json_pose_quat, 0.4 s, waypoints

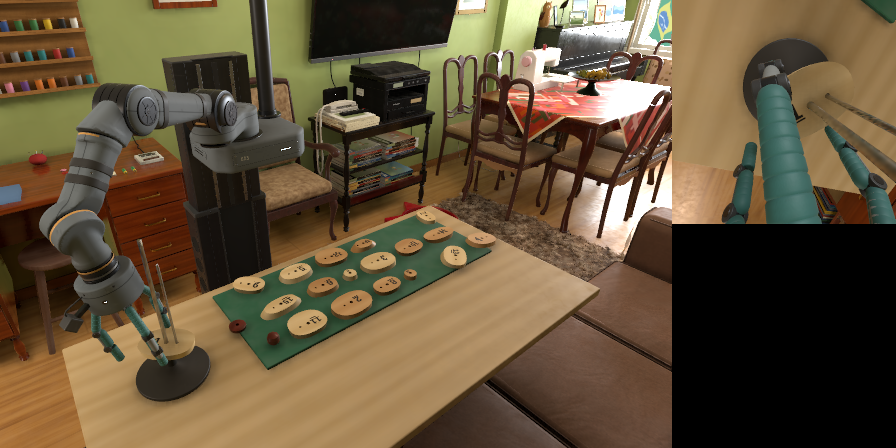R 476 -415 881, 6 20 -98, 37 91 21, 106. Base. Camera 1218 -492 1526, -70 52 -49, 59 80 -1
{"arm": {"position": [0.476, -0.415, 0.881], "rotation": [0.013, 0.188, 0.977, 0.103], "gripper": 0.106}, "base": [0.000, 0.000, 0.000]}

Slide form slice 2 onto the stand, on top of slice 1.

{"arm": {"position": [0.450, -0.454, 0.914], "rotation": [0.015, 0.166, 0.981, 0.100]}}
